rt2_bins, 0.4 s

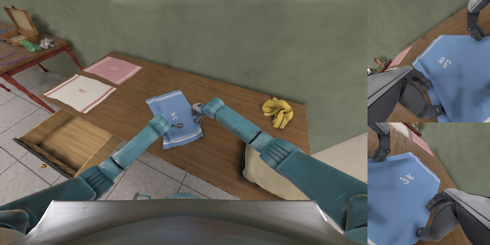R 565 -77 818, 1 0 -100, 93 36 1, 52, tips 15 14 124, 21 80 125, 4 80 125. L 490 116 818, 1 0 -100, -93 -36 -1, 52, tips 15 -13 125, 21 -80 125, 4 -81 125. Base. Head 0 55. Camera 124 0 1400, 57 0 -82, 0 -100 0

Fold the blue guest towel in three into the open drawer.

0 128 128 123 128 128 128 119 128 128 128 128 128 128 128 128 128 128 128 123 128 128 128 115 128 128 128 128 128 128 128 128 128 128 128 128 128 128
